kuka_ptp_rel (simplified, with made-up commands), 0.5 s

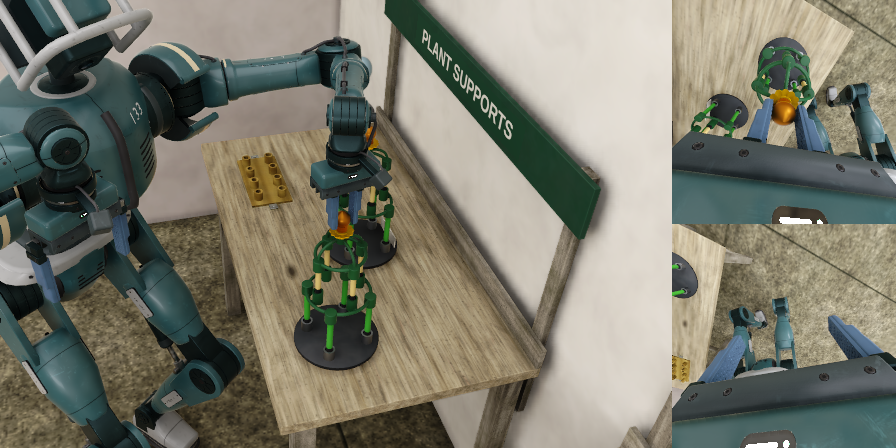R joints 133 55 -95 125 -53 100 -108, 300 -198 1061, 1 0 -100, 0 -100 0, 110. L joints 98 51 -84 106 98 -100 -151, 438 224 952, 0 0 -100, -45 -89 0, 30. Torso joints 298. Base. Camera 979 -611 1740, -43 65 -63, 81 58 4

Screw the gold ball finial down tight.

R: PTP_REL {A1 -0.25, A2 0.14, A3 -0.15, A4 0.33, A5 -0.31, A6 -0.29, A7 0.04}
L: PTP_REL {A1 -0.06, A2 0.05, A3 -0.44, A4 0.13, A5 -0.15, A6 0.48, A7 42.99}
L: GRIP(44.7)
SET_torso({t1 2.5})
